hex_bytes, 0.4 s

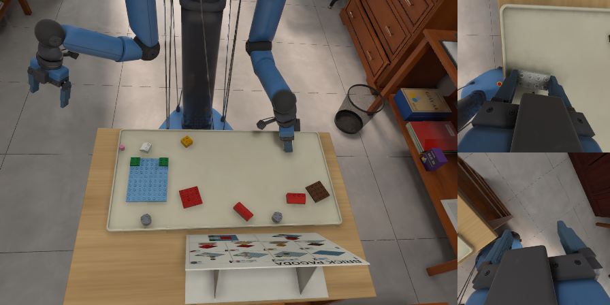R -492 812 682, -28 94 -21, -92 -19 35, 94. L 339 921 641, 34 94 -3, -10 0 -100, 64. Base. Camera 949, 10 84 53, 99 -12 0

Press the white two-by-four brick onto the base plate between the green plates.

80080080080080080000081780679E8027F580D6FD800800800
